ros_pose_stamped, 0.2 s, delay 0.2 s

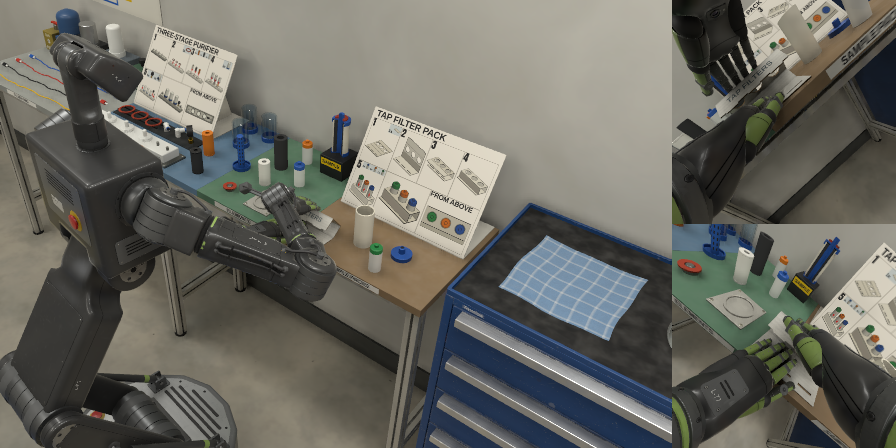R 462 -108 889, 4 14 -99, 93 36 9, 31, tips 56 104 75, 27 146 94, 4 153 102, -18 145 97, -40 124 84. L 445 -95 799, 42 -6 -90, -89 14 -43, 29, tips 55 -104 74, 27 -143 98, 5 -153 102, -18 -145 97, -40 -123 86. Base. Camera -447 -1160 1945, 58 55 -60, 71 -70 4
right_pose: {position: {x: 0.4617, y: -0.1080, z: 0.8893}, orientation: {x: -0.563, y: -0.823, z: -0.071, w: 0.024}}
right_gripper: {position: 0.0306}
right_thumb: {thumb_x: 0.0556, thumb_y: 0.1039, thumb_z: 0.0746}
right_index: {index_x: 0.0272, index_y: 0.1459, index_z: 0.0940}
right_middle: {middle_x: 0.0044, middle_y: 0.1531, middle_z: 0.1019}
right_ring: {ring_x: -0.0176, ring_y: 0.1449, ring_z: 0.0975}
right_little: {little_x: -0.0401, little_y: 0.1236, little_z: 0.0840}
left_pose: {position: {x: 0.4454, y: -0.0948, z: 0.7992}, orientation: {x: -0.635, y: 0.741, z: -0.166, w: 0.143}}
left_gripper: {position: 0.0289}
left_thumb: {thumb_x: 0.0554, thumb_y: -0.1041, thumb_z: 0.0739}
left_index: {index_x: 0.0271, index_y: -0.1427, index_z: 0.0978}
left_middle: {middle_x: 0.0046, middle_y: -0.1533, middle_z: 0.1025}
left_ring: {ring_x: -0.0177, ring_y: -0.1450, ring_z: 0.0974}
left_little: {little_x: -0.0396, little_y: -0.1228, little_z: 0.0856}
base: {forward: 0.0000, left: 0.0000, turn_left: 0.000}

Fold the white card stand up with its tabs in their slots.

right_pose: {position: {x: 0.4622, y: -0.1077, z: 0.8874}, orientation: {x: -0.563, y: -0.823, z: -0.069, w: 0.026}}
right_gripper: {position: 0.0311}
right_thumb: {thumb_x: 0.0553, thumb_y: 0.1034, thumb_z: 0.0745}
right_index: {index_x: 0.0271, index_y: 0.1457, index_z: 0.0932}
right_middle: {middle_x: 0.0045, middle_y: 0.1531, middle_z: 0.1019}
right_ring: {ring_x: -0.0179, ring_y: 0.1444, ring_z: 0.0973}
right_little: {little_x: -0.0391, little_y: 0.1226, little_z: 0.0860}
left_pose: {position: {x: 0.4172, y: -0.1024, z: 0.8150}, orientation: {x: -0.627, y: 0.753, z: -0.153, w: 0.130}}
left_gripper: {position: 0.0304}
left_thumb: {thumb_x: 0.0560, thumb_y: -0.1039, thumb_z: 0.0747}
left_index: {index_x: 0.0267, index_y: -0.1426, index_z: 0.0980}
left_middle: {middle_x: 0.0044, middle_y: -0.1563, middle_z: 0.0987}
left_ring: {ring_x: -0.0178, ring_y: -0.1439, ring_z: 0.0985}
left_little: {little_x: -0.0395, little_y: -0.1224, little_z: 0.0859}
base: {forward: 0.0000, left: -0.0001, turn_left: 0.000}
